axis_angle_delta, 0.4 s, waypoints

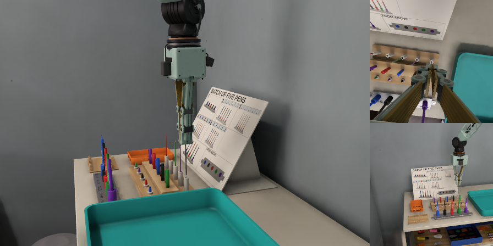R 468 -709 979, 0 0 -100, -100 -2 0, 2. Camera -449 -431 1223, 94 -28 -21, -29 -96 -1

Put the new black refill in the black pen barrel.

position: 1.2 1.4 7.1; rotation: 0.85 0.53 -0.01 0.4; gripper: 0.0
